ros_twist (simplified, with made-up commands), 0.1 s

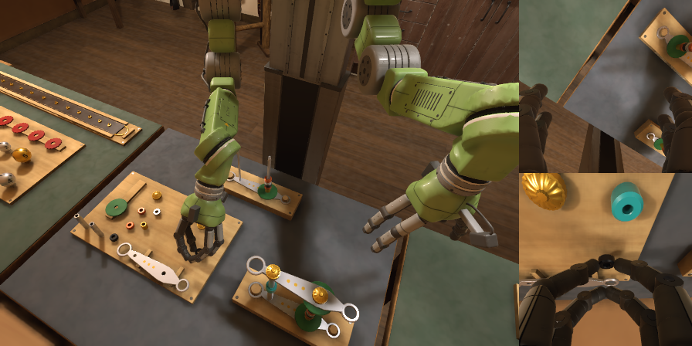R 582 4 909, 57 1 -82, -2 100 0, 15, tips 18 -14 146, 18 17 146, -18 6 145, -18 -6 145. L 422 395 1081, 0 0 -100, 59 -81 0, 126, tips 18 74 147, 18 -74 147, -18 -74 147, -18 74 147. Base. Camera 768 258 1540, -57 -28 -77, -45 89 1

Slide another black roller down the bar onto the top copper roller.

right_twist: {linear: {x: -0.094, y: 0.030, z: 0.199}, angular: {x: 0.00, y: 0.00, z: 0.00}}
right_gripper: {position: 0.000}
right_thumb: {thumb_x: 0.000, thumb_y: 0.000, thumb_z: 0.000}
right_index: {index_x: 0.000, index_y: 0.010, index_z: 0.010}
right_middle: {middle_x: 0.000, middle_y: 0.010, middle_z: 0.000}
right_ring: {ring_x: 0.000, ring_y: -0.010, ring_z: 0.000}
left_twist: {linear: {x: 0.000, y: 0.000, z: 0.000}, angular: {x: 0.00, y: 0.00, z: 0.00}}
left_gripper: {position: 0.126}
left_thumb: {thumb_x: 0.000, thumb_y: 0.000, thumb_z: 0.000}
left_index: {index_x: 0.000, index_y: 0.000, index_z: 0.000}
left_middle: {middle_x: 0.000, middle_y: 0.000, middle_z: 0.000}
left_ring: {ring_x: 0.000, ring_y: 0.000, ring_z: 0.000}
cmd_vel: {linear: {x: 0.000, y: 0.000}, angular: {z: 0.00}}
